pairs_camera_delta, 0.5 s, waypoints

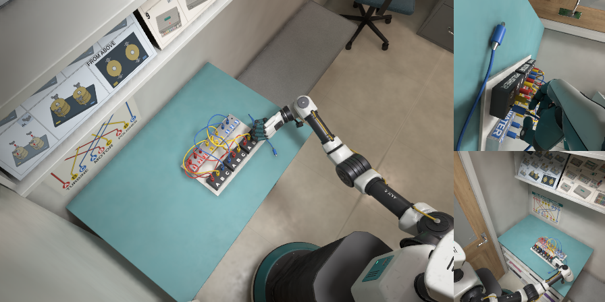R 101 -90 1355, -88 -6 48, -28 86 -42, 5, tips 17 33 107, 18 61 108, 6 43 73, -10 41 63, -21 39 59. Base. Camera 1272, 5 -41 -91

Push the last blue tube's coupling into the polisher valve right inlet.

position x=+0 y=+1 z=+2 grip=-5 thumb thumb_x=+0 thumb_y=+3 thumb_z=+0 index index_x=+1 index_y=-8 index_z=+0 middle middle_x=+0 middle_y=+0 middle_z=+1 ring ring_x=+0 ring_y=-1 ring_z=+3 little little_x=+0 little_y=+0 little_z=+1 | base forward=+0 left=+0 turn_left=+0.0
